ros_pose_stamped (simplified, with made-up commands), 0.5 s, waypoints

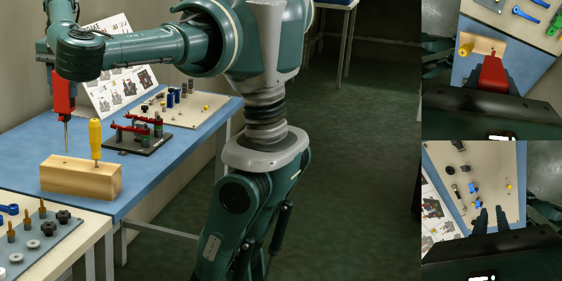R 423 -321 146, 0 0 -100, -99 -17 0, 19. L 355 340 249, 1 0 -100, 95 31 1, 42. Base. Camera -663 1384 734, 46 -80 -39, -86 -52 4
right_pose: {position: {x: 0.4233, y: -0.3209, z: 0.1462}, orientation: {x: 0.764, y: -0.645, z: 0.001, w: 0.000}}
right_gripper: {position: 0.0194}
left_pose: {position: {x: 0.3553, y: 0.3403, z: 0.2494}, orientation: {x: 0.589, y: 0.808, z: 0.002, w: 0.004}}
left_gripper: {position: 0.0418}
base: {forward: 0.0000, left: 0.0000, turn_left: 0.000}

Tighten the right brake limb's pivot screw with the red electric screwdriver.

right_pose: {position: {x: 0.4232, y: -0.3211, z: 0.1461}, orientation: {x: 0.764, y: -0.645, z: 0.001, w: 0.000}}
left_pose: {position: {x: 0.3518, y: 0.1484, z: 0.2630}, orientation: {x: 0.617, y: 0.787, z: 0.002, w: 0.003}}
left_gripper: {position: 0.0318}
base: {forward: 0.0000, left: -0.0001, turn_left: 0.000}
